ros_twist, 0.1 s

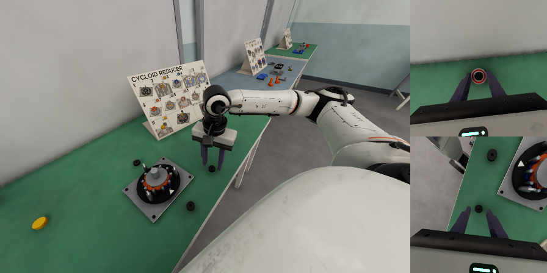R 373 -256 43, 0 0 -100, 86 52 0, 48. L 688 428 18, 44 16 -88, 36 -93 0, 46. Base. Camera 137 -49 464, 60 -44 -67, -59 -81 0

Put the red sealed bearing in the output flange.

right_twist: {linear: {x: 0.000, y: 0.000, z: 0.000}, angular: {x: 0.00, y: 0.00, z: 0.00}}
right_gripper: {position: 0.048}
left_twist: {linear: {x: -0.005, y: -0.014, z: 0.104}, angular: {x: 0.00, y: 0.00, z: -0.09}}
left_gripper: {position: 0.035}
cmd_vel: {linear: {x: 0.000, y: 0.000}, angular: {z: 0.00}}
